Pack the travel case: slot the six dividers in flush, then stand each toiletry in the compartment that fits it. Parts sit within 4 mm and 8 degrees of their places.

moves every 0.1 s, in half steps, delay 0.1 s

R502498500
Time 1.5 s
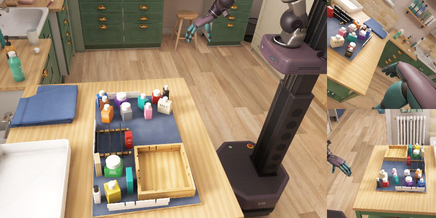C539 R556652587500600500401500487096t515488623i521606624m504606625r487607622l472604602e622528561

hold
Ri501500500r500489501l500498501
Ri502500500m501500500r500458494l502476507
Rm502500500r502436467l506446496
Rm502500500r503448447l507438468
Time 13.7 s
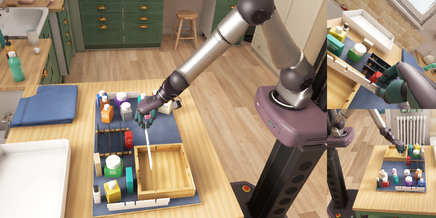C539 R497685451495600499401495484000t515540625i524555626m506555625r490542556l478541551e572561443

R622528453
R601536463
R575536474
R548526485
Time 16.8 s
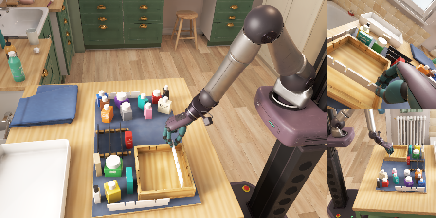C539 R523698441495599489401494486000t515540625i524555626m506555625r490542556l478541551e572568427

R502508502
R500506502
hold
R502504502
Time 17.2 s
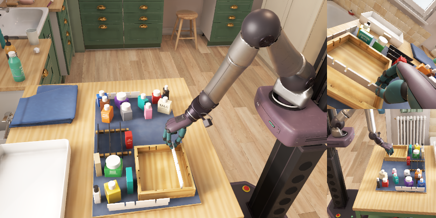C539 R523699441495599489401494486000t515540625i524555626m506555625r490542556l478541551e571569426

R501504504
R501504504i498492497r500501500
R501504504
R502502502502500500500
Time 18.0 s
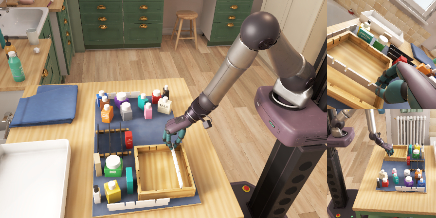C539 R523700442495600491401494486000t515540625i524554626m506555625r490543556l478541551e571570424

R502498500
R502498502502500500500
hold
hold
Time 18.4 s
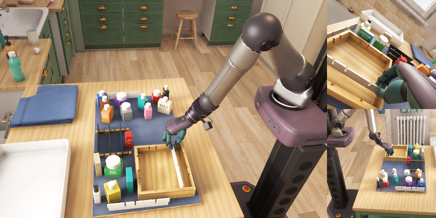C539 R523700441495600493401494486000t515540625i524554626m506555625r490543556l478541551e571570423

hold
R502494502
R502488502
R502484502
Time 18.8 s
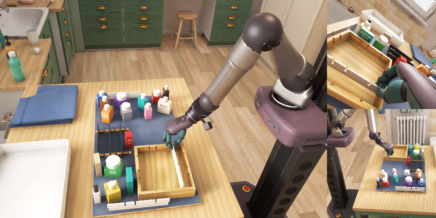C539 R523700441495600494401494485000t515540625i524554626m506555625r490543556l478541551e572570424

R502484502
R502488502
hold
hold
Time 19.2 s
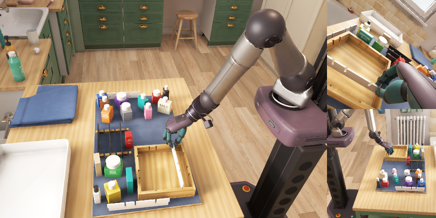C539 R523698442495600494401494486000t515540625i524554626m506555625r490543556l478541551e573568425

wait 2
R502500500496500499500
R500502500492502498500
R500504502490502498500
R500504502
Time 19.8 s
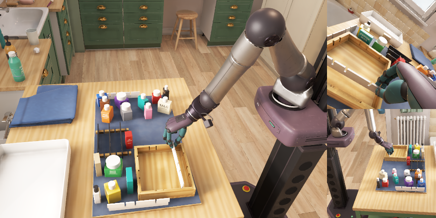C539 R523698441495600492401494486000t515540625i524554626m506555625r490543556l478541551e573568425

R502504502
R502504502
R502506502
hold
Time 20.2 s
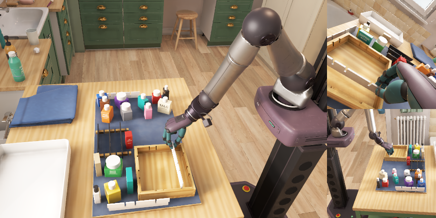C539 R523699441496599489401494487000t515540625i524554626m506555625r490543556l478541551e571568427

R502504502
R501504504
R501504504
R501504504
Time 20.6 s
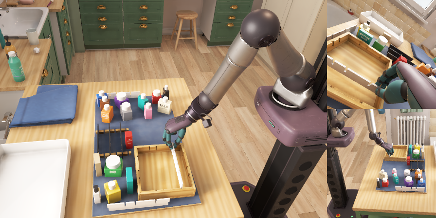C539 R523700441496599489401494487000t515540625i524554626m506555625r490543556l478541551e570569427

R502502502502500500500
R502502502504500501500
R502500500506500501500
R502498498506500501500
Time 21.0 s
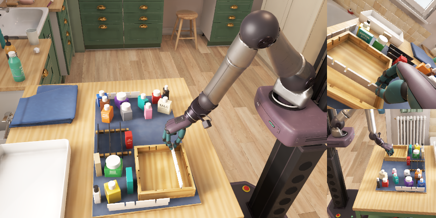C539 R523700442496599491401494486000t515540625i524554626m506555625r490543556l478541551e570570426

hold
R502498498504500501500
hold
hold
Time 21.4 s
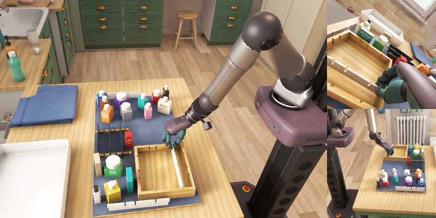C539 R523700441495600493401494486000t515540625i524554626m506555625r490543556l478541551e572570424

R502498502
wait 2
R502502502
R502506502498500500500
R502510500
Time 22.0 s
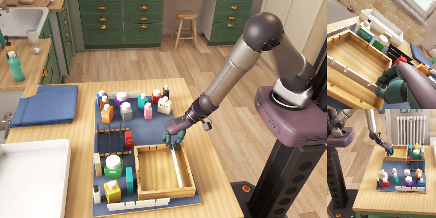C539 R523700441495600494401494486000t515540625i524554626m506555625r490543556l478541551e571570423

R502512500
R502514502
R502514502
R502512502
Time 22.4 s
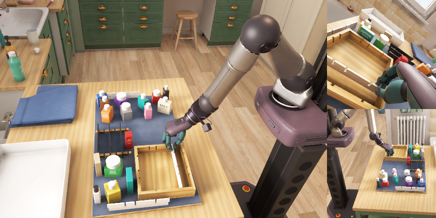C539 R523702441495600493401494486000t515540625i524554626m506555625r490543556l478541551e570572423

R502508502
hold
R502502502t501508497i499496498m500498499
Rt500501500i500499500m500499500
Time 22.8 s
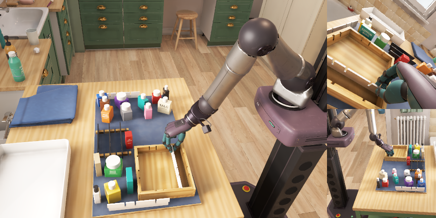C539 R523704441495600493401494486000t515540625i524554626m506555625r490543556l478541551e569574423

R502498502t500498500i500502500m500502500
Rt500496500i500504500m500504500
Rt500494500i500506500m500506500r500499502l500499501
Rt500495500r500498503l500499504
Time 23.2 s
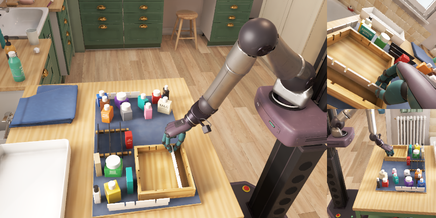C539 R523704441495600493401494486007t515536625i524558626m506559625r490543556l478541551e569574423

Rt500497500i500502500m500501500r500497504l500499503
Rr500499506l501499505
Rt500501500r500500504
R502494502i500499500r500500503l500500503
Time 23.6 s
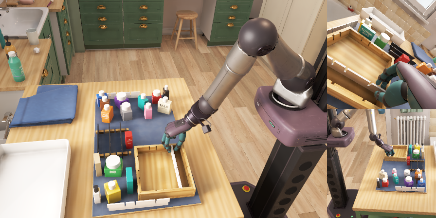C539 R523704441495600493401494486011t515533625i524560626m506560625r490541562l478540555e569573423

R502486502r500500502l500500502
R502468500500502500500t500500499r500500502e524472505
R500444498r500500502l501500501e540448512
R496428489500508500500l501500501
